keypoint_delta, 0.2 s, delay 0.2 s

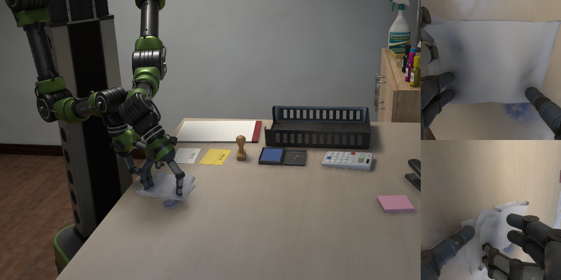R -209 670 1511, 68 68 -29, 64 -73 -22, 39, tips 0 -29 146, 12 28 147, -12 28 146. L -171 688 1425, 0 100 0, 86 0 -52, 88, tips 0 52 145, 12 -53 147, -12 -52 146. Camera 714, -2 36 93, 100 6 0

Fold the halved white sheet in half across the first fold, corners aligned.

R501500499503496499497503502i500500500m500500500 L503469497504501498496501503t500502500i500500500m500499500
